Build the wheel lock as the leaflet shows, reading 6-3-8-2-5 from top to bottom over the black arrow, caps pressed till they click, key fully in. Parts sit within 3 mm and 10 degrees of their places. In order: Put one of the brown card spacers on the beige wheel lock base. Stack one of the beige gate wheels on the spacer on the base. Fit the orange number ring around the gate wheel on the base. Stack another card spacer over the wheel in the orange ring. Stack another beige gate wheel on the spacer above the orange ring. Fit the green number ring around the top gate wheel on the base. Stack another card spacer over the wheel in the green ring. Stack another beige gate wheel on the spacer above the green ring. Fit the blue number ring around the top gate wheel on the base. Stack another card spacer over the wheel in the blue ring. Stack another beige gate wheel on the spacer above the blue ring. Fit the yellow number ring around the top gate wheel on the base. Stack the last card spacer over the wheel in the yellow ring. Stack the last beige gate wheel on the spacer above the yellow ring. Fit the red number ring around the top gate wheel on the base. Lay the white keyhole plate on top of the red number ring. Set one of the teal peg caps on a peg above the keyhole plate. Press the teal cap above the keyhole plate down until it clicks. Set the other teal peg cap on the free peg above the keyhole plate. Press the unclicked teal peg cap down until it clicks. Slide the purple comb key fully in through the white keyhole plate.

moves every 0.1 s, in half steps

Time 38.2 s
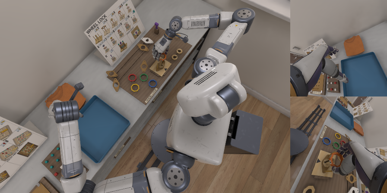C571 R518723398501600501417501444054t515512624i521581625m504581625r488576622l473578609e611657400 L404674294500600500593500464096t515512623i521394624m504394625r487393622l472396602e435661210

R499498497501604503500
R501500498502596501500e538476460
R501500498502586501500
R499500497501582503500e521496479
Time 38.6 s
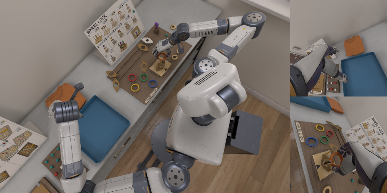C571 R518723397501600501400501501054t515512624i521581625m504581625r488576622l473578609e620655392 L404674294500600500593500464096t515512623i521394624m504394625r487393622l472396602e435661210

R498516499499580502500
R498540499499574502500e496534509
R499570502499564502500
R498590504502554501500
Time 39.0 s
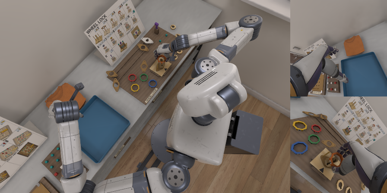C571 R518732397500600499411501545054t515512624i521581625m504581625r488576622l473578609e620659392 L404674294500600500593500464096t515512623i521394624m504394625r487393622l472396602e435661210

R498592504502540501500
R499576502502528501500e455518537
R500550500502516501500e467502529
hold
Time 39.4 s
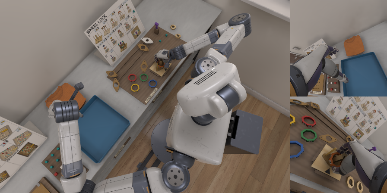C571 R518745397500600500420500560054t515512624i521581625m504581625r488576622l473578609e613663399 L404674294500600500593500464096t515512623i521394624m504394625r487393622l472396602e435661210

hold
hold
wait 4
R497504501498500499500
R497506501t501507500m500496500e489490510
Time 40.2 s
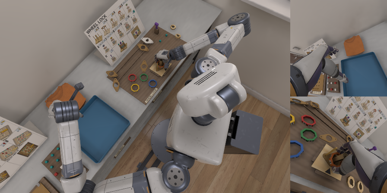C571 R518746397501600500420500560054t515512624i521581625m504581625r488576622l473578609e612663400 L404674294500600500593500464096t515512623i521394624m504394625r487393622l472396602e435661210

R497508501e486490511
R498508499498500499500e487492510
R498510499e487494510
R500508500e486488511
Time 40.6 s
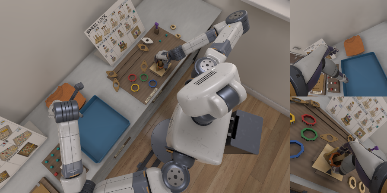C571 R517747397501600499420501560054t516512624i521581625m504581626r488576622l473578609e609661402 L404674294500600500593500464096t515512623i521394624m504394625r487393622l472396602e435661210

R502508501
R500508500
R497508501
R498510499
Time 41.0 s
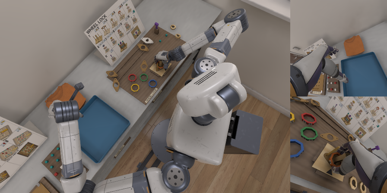C571 R517749397501600499420501560054t516512624i521581625m504581626r488576622l473578609e608660403 L404674294500600500593500464096t515512623i521394624m504394625r487393622l472396602e435661210

R500512500e487498510
R502510501e487494510
R500506500e490494509
R500504500e492496503
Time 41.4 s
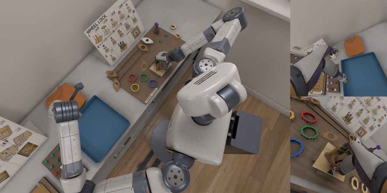C571 R517750397501600499420501560054t516512624i521581625m504581626r488576622l473578609e606659404 L404674294500600500593500464096t515512623i521394624m504394625r487393622l472396602e435661210

Re495498502
hold
hold
Rt499507500m500497499
Rt500503500i500499500m500498500
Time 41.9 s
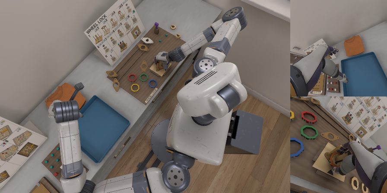C571 R517751397501600499420501560055t516512624i521581625m504581626r488576622l473578609e605659405 L404674294500600500593500464096t515512623i521394624m504394625r487393622l472396602e435661210

Rt500499500i500501500m500501500
Rt500498500i500503500m500503500r500503500l500503500
Rt500496500i500504500m500505500r500505500l500505500
Rt500495500i500505500m500505500r500512500l500511500
Rt500497500i500503500r500509500
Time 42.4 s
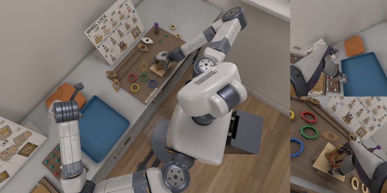C571 R517751397501600499420501560063t515507624i521586625m504586626r488582622l473584609e605659405 L404674294500600500593500464096t515512623i521394624m504394625r487393622l472396602e435661210

hold
hold
R500498500
hold
R500490500
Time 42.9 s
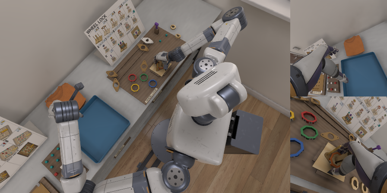C571 R517750397501600499420501560066t515506624i521587625m504587626r488587622l473589609e605659405 L404674294500600500593500464096t515512623i521394624m504394625r487393622l472396602e435661210

R500480500
R500462500
R501444498
R501430498
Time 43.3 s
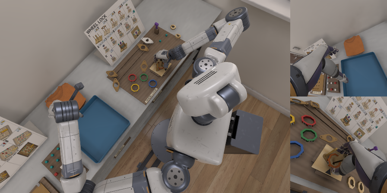C571 R517744397501600499420501560066t515506624i521587625m504587626r488587622l473589609e609658402 L404674294500600500593500464096t515512623i521394624m504394625r487393622l472396602e435661210

R500434500
R499458502
hold
hold
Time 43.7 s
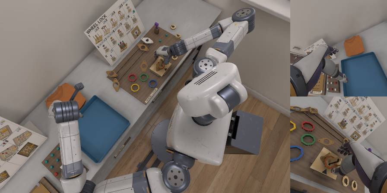C571 R517735397501600499420501560066t515506624i521587625m504587626r488587622l473589609e613655399 L404674294500600500593500464096t515512623i521394624m504394625r487393622l472396602e435661210

hold
hold
L500498500
R500488500e500490500 L500488500e499492502
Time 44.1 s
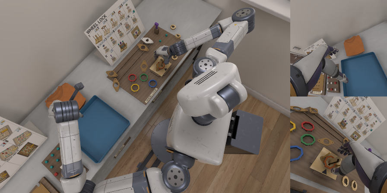C571 R517735397501600499420501560066t515506624i521587625m504587626r488587622l473589609e613656399 L404674294500600500593500464096t515512623i521394624m504394625r487393622l472396602e435661210

R500472500e503474499 L500472500e499474502
R500454500e501456498 L500454500e501456498
R500444500e503452497 L501444498e499448502
R501442498e503450497 L501442498e499448502
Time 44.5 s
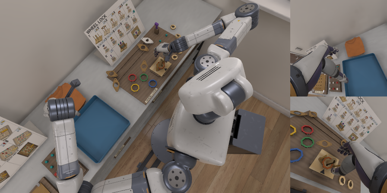C571 R517726398501600499420501560066t515506624i521587625m504587626r488587622l473589609e613649399 L404665294500600500593500464096t515512623i521394624m504394625r487393622l472396602e434654210

R500450500e500452500 L500450500e500450500
R500464500e494454504 L499464502e502456496
Re493468506 L499482502
R500494500
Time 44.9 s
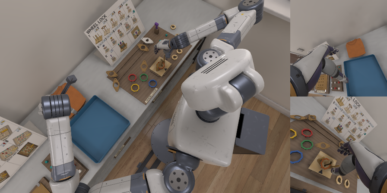C571 R517721398501600499420501560066t515506624i521587625m504587626r488587622l473589609e613641399 L404659294500600500593500464096t515512623i521394624m504394625r487393622l472396602e435646210

hold
hold
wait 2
Ri500501500m500499499
Rt500496501i499506501m500488496r500494499l500498500
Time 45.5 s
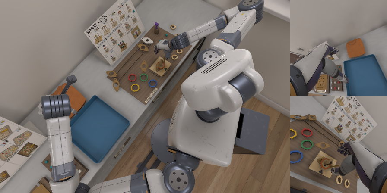C571 R517720397501600499420501560066t515506624i521587625m504587626r488587622l473589609e613640399 L404659294500600500593500464096t515512623i521394624m504394625r487393622l472396602e435646210

Rt500489500i497512500m501469482r501472489l502481501
Rt500485499i495514499m501463464r502456466l506458488
Rt500486498i496512498m501472461r502463450l506454465
Rm501488472r502484459l503472452
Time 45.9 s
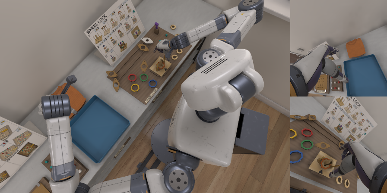C571 R517720397501600499420501560070t515491624i517603625m505547590r489542588l478546595e613640399 L404659294500600500593500464096t515512623i521394624m504394625r487393622l472396602e435646210

Ri499502499m501497488
Rm501498493r500500494l500503486
Rm500500495r500500498l500501497
R487500505502496501500t500512502i499489501l500500498
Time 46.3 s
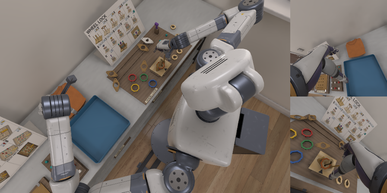C571 R517720398501600499420501560070t515488623i516602625m506543576r490540567l478539561e613640399 L404659294500600500593500464096t515512623i521394624m504394625r487393622l472396602e435646210

R464500512504486502500t500512501i499488500
R430514524505470502500t500513500i500489499
R394536536509454504500t500509496i500491489
R365566547512442508500t500510490i501488482
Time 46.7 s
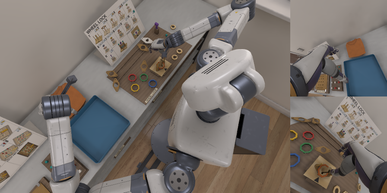C571 R506723401499600503411498546047t515503623i515587623m506544574r490540566l478539560e603642406 L404659294500600500593500464096t515512623i521394624m504394625r487393622l472396602e435646210

R352592552511436509500t500512484i501490485
R363608546511440509500t500510486i501490492
R389612538509450509500t501512492i501490499
R428600525506466507500t501510497i501488500
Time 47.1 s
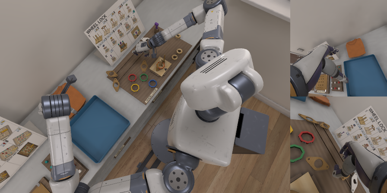C571 R480742410492599508401492509025t516518607i517572608m506544574r490540566l478539560e577650417 L404659294500600500593500464096t515512623i521394624m504394625r487393622l472396602e435646210

R463578514t502512499i501495500
R489548504501494503500i501495500
R499522502i501496500
Rt499500500i500499500
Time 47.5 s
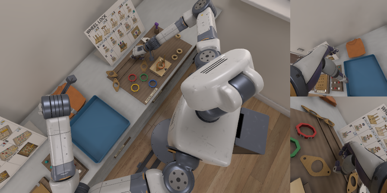C571 R476753412490599508401490501010t518529607i518564608m506544574r490540566l478539560e568656418 L404659294500600500593500464096t515512623i521394624m504394625r487393622l472396602e435646210

Rt499497499i500496498m500500499r500500498l501501499
Rt500501500i500499500m500500501r500500499l501500500
Rt500500499i500498499m501500500
Rt501503499i501497499m500500498r500500498l500500498
Rt501500500i500499500m500500501r500500501l500501500
